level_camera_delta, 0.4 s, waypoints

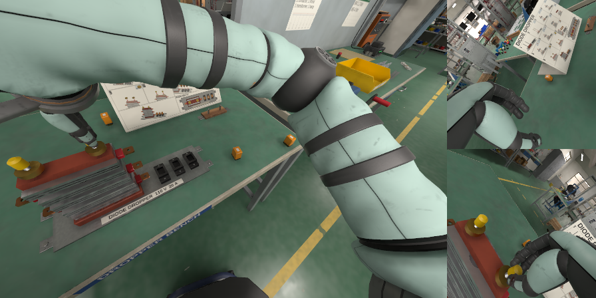R -211 199 177, -2 100 4, -77 -4 64, 7, tips 12 29 104, 20 49 105, 5 47 105. L -446 76 107, 0 100 0, 9 0 -100, 33, tips 12 -17 105, 20 -62 105, 5 -62 106. Base. Camera 398, 7 76 65, 100 -9 0

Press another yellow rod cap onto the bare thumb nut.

R500500500500500500493t501504498i499498499m500497499 L500500500500498501501t500500500 B500500500
